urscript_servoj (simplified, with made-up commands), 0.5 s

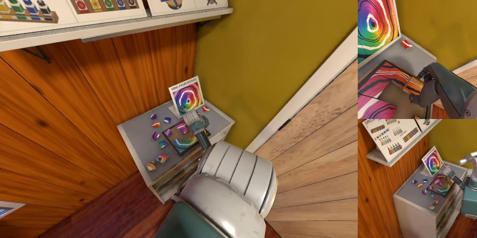R joints -11 16 36 109 -16 -94 73, 288 -539 913, 9 -4 -100, -29 -96 1, 27, tips 15 18 124, 15 74 125, 6 45 63, -10 42 56, -22 42 51. Torso joints 839. Base. Head -53 49. Camera 98 -67 1557, 40 -52 -76, -80 -60 0
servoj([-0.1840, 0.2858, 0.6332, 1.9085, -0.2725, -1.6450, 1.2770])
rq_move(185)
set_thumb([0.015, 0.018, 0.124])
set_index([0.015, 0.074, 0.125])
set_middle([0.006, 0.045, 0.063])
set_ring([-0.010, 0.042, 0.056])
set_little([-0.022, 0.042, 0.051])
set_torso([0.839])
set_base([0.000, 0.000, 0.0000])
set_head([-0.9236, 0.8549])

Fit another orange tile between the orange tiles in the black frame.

servoj([-0.1986, 0.2763, 0.6384, 1.9102, -0.2698, -1.6281, 1.2771])
rq_move(224)
set_thumb([0.016, 0.027, 0.123])
set_index([0.016, 0.065, 0.124])
set_little([-0.021, 0.041, 0.052])
set_head([-0.9226, 0.8526])
